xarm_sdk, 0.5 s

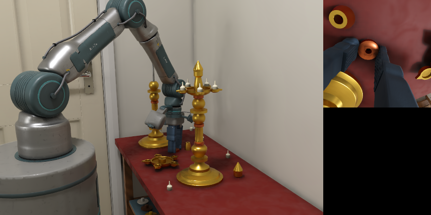R 534 230 13, -9 -8 -99, -76 -63 12, 31. Base. Camera -44 -1101 520, 36 90 -22, 92 -38 -3
arm.set_servo_cartesian([533.7, 230.2, 12.8, 173.0, 0.1, -50.4])
arm.set_gripper_position(297)
base.move(0.0, 0.0, 0.0)

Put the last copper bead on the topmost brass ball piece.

arm.set_servo_cartesian([533.5, 239.5, 75.5, 172.8, 0.0, -56.6])
arm.set_gripper_position(221)
base.move(0.2, -0.1, 0.0)
